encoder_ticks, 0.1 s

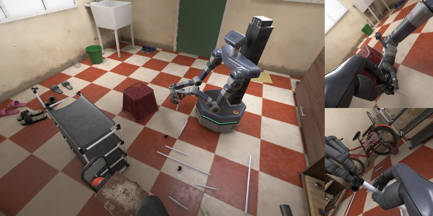R joints 7 34 -14 40 94 -84 -22, 501 15 310, -57 81 -15, 82 57 2, 7, tips 16 34 124, 24 55 125, 6 56 125, -10 43 56, -22 42 51. L joints -4 25 -4 101 38 -89 -43, 487 25 385, 16 -18 -97, -44 87 -23, 7, tips 15 -35 124, 24 -57 125, 7 -57 125, -10 -43 56, -22 -41 51. Torso joints 26. Base. Camera 859 1273 1392, -11 -73 -67, -99 14 1
2131,2440,1884,2507,3116,1095,1802,7,16,34,124,24,55,125,6,56,125,-10,43,56,-22,42,51,2000,2335,2003,3203,2486,1037,1559,7,15,-35,124,24,-57,125,7,-57,125,-10,-43,56,-22,-41,51,26,0,0,2048

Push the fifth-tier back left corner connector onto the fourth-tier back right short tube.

2131,2440,1883,2510,3116,1095,1804,0,22,56,115,21,41,119,6,49,121,-10,44,55,-21,41,51,1999,2331,2001,3201,2481,1042,1555,0,16,-56,116,20,-44,119,6,-48,121,-10,-43,56,-21,-41,51,26,0,0,2048
